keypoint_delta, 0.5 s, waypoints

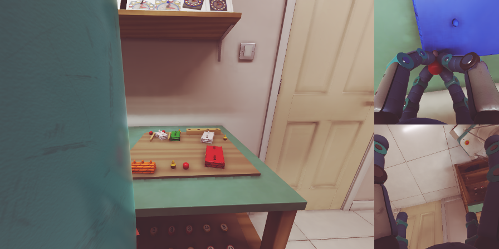R 367 -211 -329, 0 100 0, -51 0 86, 126, tips 0 -73 123, 72 0 123, 0 72 123, -72 0 123. L -474 100 566, -5 100 -1, -77 -5 -64, 10, tips 0 10 122, 12 0 123, 0 -13 122, -12 0 122. Base. Head 60 16. Camera 1036, 0 27 96, 100 0 0

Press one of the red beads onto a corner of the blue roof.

R500500500r500500500 L500513500507501507492500494t499479486i471499479m498529479r530499478 B500500500 E500500
